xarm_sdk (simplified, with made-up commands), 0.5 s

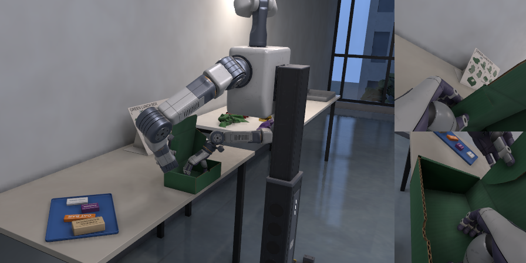R 332 -26 797, 1 1 -100, 66 75 1, 59, tips 15 7 124, 21 81 125, 4 82 125, -13 84 122, -27 85 109. L 408 80 943, 2 -98 -21, -100 -2 0, 3, tips 16 -35 122, 21 -52 124, 4 -55 125, -12 -60 120, -28 -65 109. Base. Camera -540 1512 1509, 48 -84 -26, -87 -50 3
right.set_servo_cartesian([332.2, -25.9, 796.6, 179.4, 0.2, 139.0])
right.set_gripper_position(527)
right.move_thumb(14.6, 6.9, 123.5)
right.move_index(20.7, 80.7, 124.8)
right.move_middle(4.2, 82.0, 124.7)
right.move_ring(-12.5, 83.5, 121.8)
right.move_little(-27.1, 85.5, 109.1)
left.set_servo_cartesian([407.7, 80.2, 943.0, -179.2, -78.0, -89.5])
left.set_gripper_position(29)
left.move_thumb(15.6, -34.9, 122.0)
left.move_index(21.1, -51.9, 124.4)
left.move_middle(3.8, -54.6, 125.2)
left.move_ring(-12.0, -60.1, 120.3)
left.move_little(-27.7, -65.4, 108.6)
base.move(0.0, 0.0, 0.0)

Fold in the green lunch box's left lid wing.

right.set_servo_cartesian([329.5, -28.2, 784.6, 178.9, 0.0, 139.1])
right.set_gripper_position(493)
right.move_thumb(14.6, 11.8, 124.6)
right.move_index(20.6, 81.7, 125.8)
right.move_middle(4.2, 82.1, 124.9)
right.move_ring(-12.4, 83.0, 121.7)
right.move_little(-27.2, 85.1, 109.2)
left.set_servo_cartesian([407.1, 76.3, 942.1, -180.4, -78.0, -88.5])
left.set_gripper_position(81)
left.move_thumb(15.0, -28.5, 123.6)
left.move_index(20.8, -52.7, 124.5)
left.move_middle(3.7, -53.0, 124.5)
left.move_ring(-12.0, -61.4, 121.2)
left.move_little(-27.7, -66.4, 109.6)
base.move(0.0, -0.1, 0.0)
